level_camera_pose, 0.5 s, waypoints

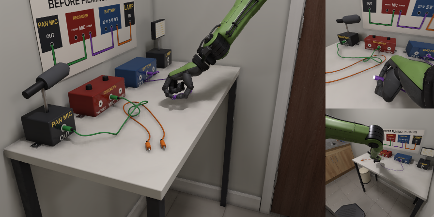R 34 384 920, -20 89 -42, -89 2 46, 1, tips 18 36 105, 19 59 108, 6 45 63, -10 42 56. Base. Camera 419, -1 41 91, 100 2 0
R508596480480589458411502546001t500500500i500500500m500500500r500500500 B500500500

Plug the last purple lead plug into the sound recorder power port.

R509596480481589458411502546000t500503499i500497498 B562495406
